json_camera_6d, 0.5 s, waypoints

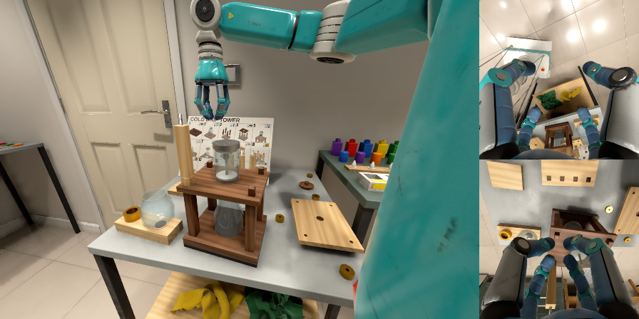R -69 -120 431, 1 96 30, 59 24 -78, 20, tips 0 -16 123, 16 0 123, 0 17 123, -16 0 123. L -382 23 -193, 0 94 35, -98 6 -17, 77, tips 0 45 123, 45 0 123, 0 -46 123, -46 0 123. Base. Head -50 20. Camera 334, 0 -94 -34
{"right": {"position": [-0.069, -0.120, 0.431], "rotation": [0.811, -0.179, 0.557, 0.585, 0.236, -0.776], "gripper": 0.020, "thumb": [0.000, -0.016, 0.123], "index": [0.016, 0.000, 0.123], "middle": [0.000, 0.017, 0.123], "ring": [-0.016, 0.000, 0.123]}, "left": {"position": [-0.382, 0.023, -0.193], "rotation": [0.184, 0.340, -0.922, -0.983, 0.060, -0.174], "gripper": 0.077, "thumb": [0.000, 0.045, 0.123], "index": [0.045, 0.000, 0.123], "middle": [0.000, -0.046, 0.123], "ring": [-0.046, 0.000, 0.123]}, "base": [0.000, 0.000, 0.000], "head": [-0.871, 0.348]}

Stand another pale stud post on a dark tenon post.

{"right": {"position": [-0.032, -0.091, 0.574], "rotation": [0.850, -0.177, 0.496, 0.526, 0.300, -0.796], "gripper": 0.020, "thumb": [0.000, -0.017, 0.123], "index": [0.017, 0.000, 0.123], "middle": [0.000, 0.017, 0.123], "ring": [-0.017, 0.000, 0.123]}, "left": {"position": [-0.382, 0.023, -0.193], "rotation": [0.184, 0.340, -0.922, -0.983, 0.060, -0.174], "gripper": 0.078, "thumb": [0.000, 0.045, 0.123], "index": [0.045, 0.000, 0.123], "middle": [0.000, -0.046, 0.123], "ring": [-0.046, 0.000, 0.123]}, "base": [0.000, 0.000, 0.000], "head": [-0.870, 0.348]}
